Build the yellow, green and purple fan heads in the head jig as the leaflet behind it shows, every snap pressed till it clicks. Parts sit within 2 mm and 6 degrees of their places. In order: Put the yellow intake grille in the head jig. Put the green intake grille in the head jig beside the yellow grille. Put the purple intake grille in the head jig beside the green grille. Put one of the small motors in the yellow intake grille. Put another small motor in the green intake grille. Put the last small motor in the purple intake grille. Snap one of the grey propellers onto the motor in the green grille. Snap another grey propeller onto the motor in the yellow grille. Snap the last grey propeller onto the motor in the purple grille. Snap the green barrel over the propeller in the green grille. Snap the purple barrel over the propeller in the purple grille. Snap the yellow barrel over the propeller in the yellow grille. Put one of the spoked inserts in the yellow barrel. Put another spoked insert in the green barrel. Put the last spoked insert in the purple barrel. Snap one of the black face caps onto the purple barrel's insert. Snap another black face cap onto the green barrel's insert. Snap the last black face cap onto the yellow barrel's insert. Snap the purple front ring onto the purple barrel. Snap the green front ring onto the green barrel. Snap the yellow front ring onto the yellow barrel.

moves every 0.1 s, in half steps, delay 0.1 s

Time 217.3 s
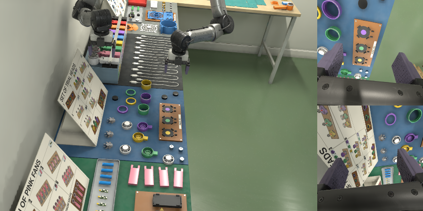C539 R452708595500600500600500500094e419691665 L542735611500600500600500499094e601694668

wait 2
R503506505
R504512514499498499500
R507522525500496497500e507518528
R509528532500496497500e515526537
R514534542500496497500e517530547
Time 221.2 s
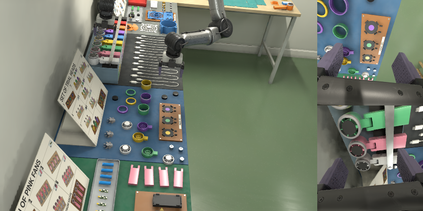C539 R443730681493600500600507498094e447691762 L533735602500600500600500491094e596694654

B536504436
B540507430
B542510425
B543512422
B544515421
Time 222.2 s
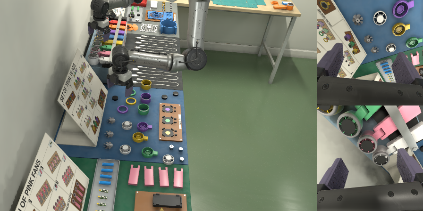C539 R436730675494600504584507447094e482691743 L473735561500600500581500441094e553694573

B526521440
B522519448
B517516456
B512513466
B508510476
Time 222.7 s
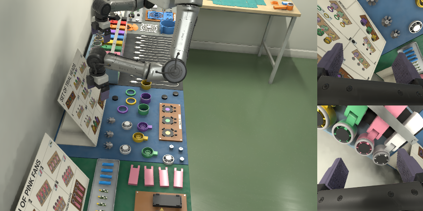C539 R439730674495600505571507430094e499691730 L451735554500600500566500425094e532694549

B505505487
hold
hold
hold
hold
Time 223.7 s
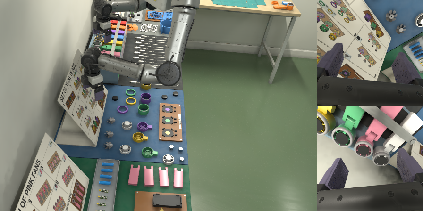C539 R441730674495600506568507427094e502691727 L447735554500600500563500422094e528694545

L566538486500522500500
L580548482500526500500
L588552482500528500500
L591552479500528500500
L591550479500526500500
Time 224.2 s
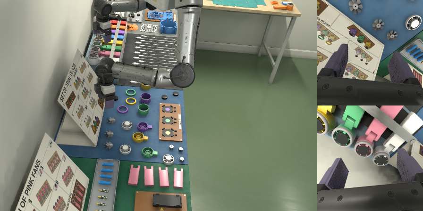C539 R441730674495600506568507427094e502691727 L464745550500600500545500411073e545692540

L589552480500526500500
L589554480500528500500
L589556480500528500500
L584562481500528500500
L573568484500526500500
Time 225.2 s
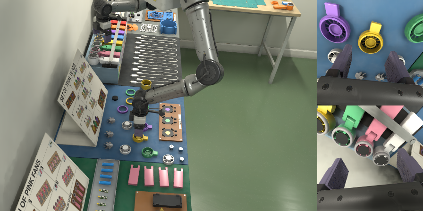C539 R441730674495600506568507427094e502691727 L502778542500600500494500400064e568684538

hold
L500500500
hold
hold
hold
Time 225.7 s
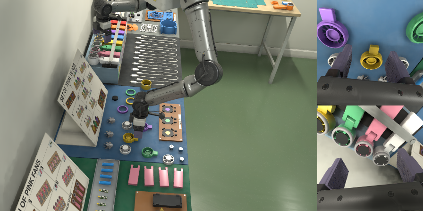C539 R441730674495600506568507427094e502691727 L502779542500600500492500400064e568684538

hold
L483490498
L464480495500498500500
L443486489500496500500
L436500488500494500500
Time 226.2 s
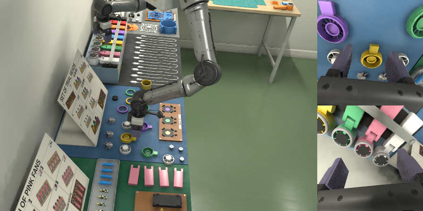C539 R441730674495600506568507427094e502691727 L498777541500600500492500400064e566685537

L448512492500494500500
L473516495
L491512498500498500500
hold
hold
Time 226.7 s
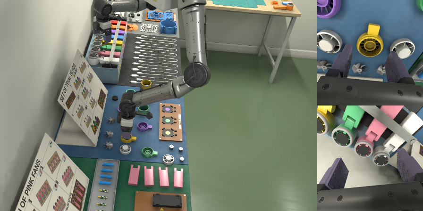C539 R441730674495600506568507427094e502691727 L487779539500600500496500400064e557689539

hold
L501514499
L500528500
L499534501
L500532500
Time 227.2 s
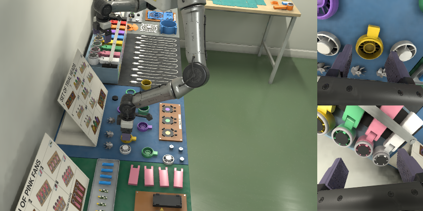C539 R441730674495600506568507427094e502691727 L487782539500600500497500400064e555690540

L501524499
L500514500
hold
hold
L500500500500500500460
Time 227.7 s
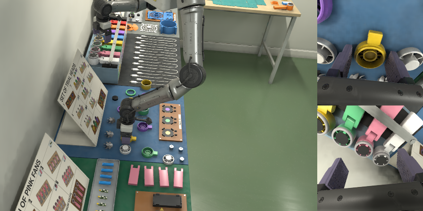C539 R441730674495600506568507427094e502691727 L487787539500600500497500400064e553692542

L500500500500500500460
L500500500500500500460
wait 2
L500500500500500500460
L500496500500500500490
L500478500500500500490
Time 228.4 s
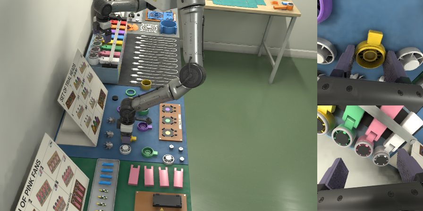C539 R441730674495600506568507427094e502691727 L487787539500600500497500400056e553692542

L506456500500500500490
L529444507500498500500
L555446514e564464473
L581464523
L598486528
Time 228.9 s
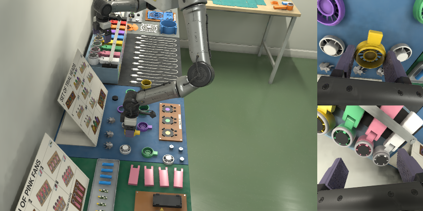C539 R441730674495600506568507427094e502691727 L493776541499600500498500400056e562686538

L608500532501498499500
L608502529
L607500527
L604502528500498500500
L594510527
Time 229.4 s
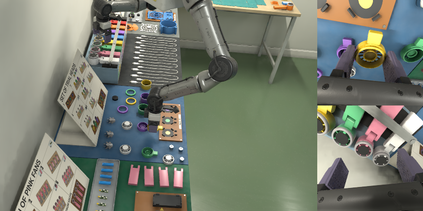C539 R441730674495600505568507427094e502691727 L524774549500600500499500400056e586674538

L576518522
L545524513
L519526503
L501516501
hold
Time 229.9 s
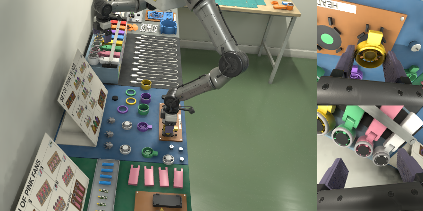C539 R440730674495600506568507427094e502691727 L537780553500600500499500400056e590673540

L500500500
hold
L500502500
L499514499
L499524499
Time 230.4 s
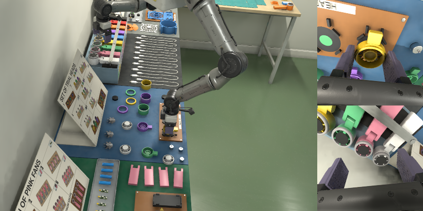C539 R441730674495600506568507427094e502691727 L537780553500600500499500400056e590673540

L499520499
L500514500
L500510500
L500510500
hold
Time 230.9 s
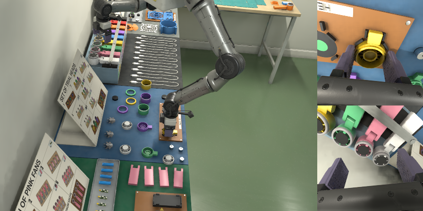C539 R441730674495600506568507427094e502691727 L537785553500600500499500400056e588676542

hold
L500502500500500500510
L500502500500500500508
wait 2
L499496499500500500505
L499478499
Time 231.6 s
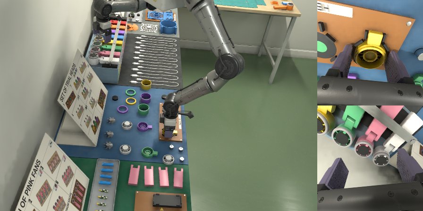C539 R441730674495600506568507427094e502691727 L537786553500600500499500400064e588676542

L497460495
L482458468
L459466440
L444482421500502500500
L442494417500504500500
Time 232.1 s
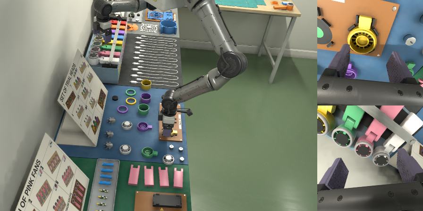C539 R441730674495600506568507427094e502691727 L533777546500600500499500400071e588672537

L442500417500504500500
L442500417500504500500
L446502425
L456506437500502500500
L472510459500504500500
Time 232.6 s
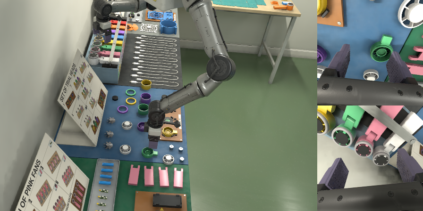C539 R440730674495600506568507427094e502691727 L517777524500600500496500400071e576674531

L486512477
L495510490
L499504499
hold
hold
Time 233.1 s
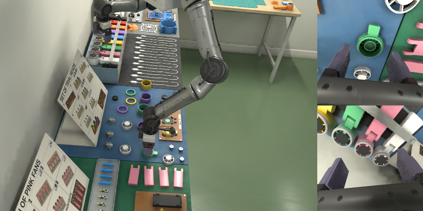C539 R441730674495600506568507427094e502691727 L513779518500600500494500400071e571676531

L500514500
L500528500
L499532501
L500530500
L500522497
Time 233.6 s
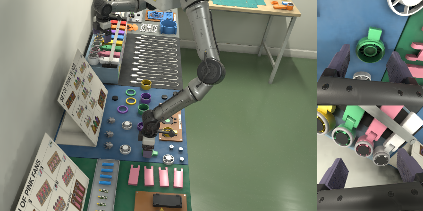C539 R441730674495600506568507427094e502691727 L513784518500600500494500400071e569679532

L500514500
L500506500
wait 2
L500500500500500500460
L500500500500500500460
L500500500500500500460
hold
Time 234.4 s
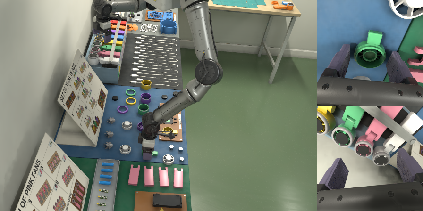C539 R441730674495600506568507427094e502691727 L513787518500600500494500400071e567681533

L500500500500500500460
L500500500500500500460
L500500500500500500490
L500500500500500500490
L500488500500500500490
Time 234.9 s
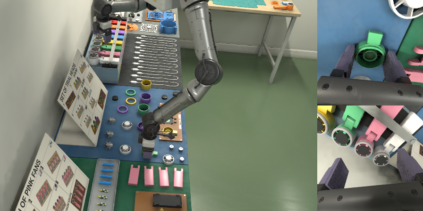C539 R441730674495600506568507427094e502691727 L513787518500600500494500400056e567681533

L500466500
L505448512
L516442536500498500500
L530454566e549464493
L538478590500498500500
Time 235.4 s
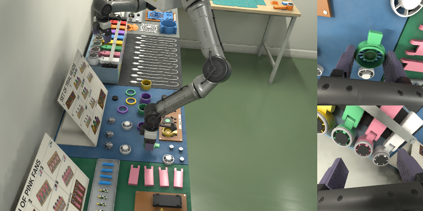C539 R441730674495600505568507427094e502691727 L515776523500600500495500400056e574675531

L542496601
L543502605501498501500
L543500602
L544500601501498499500
L543500602501496499500
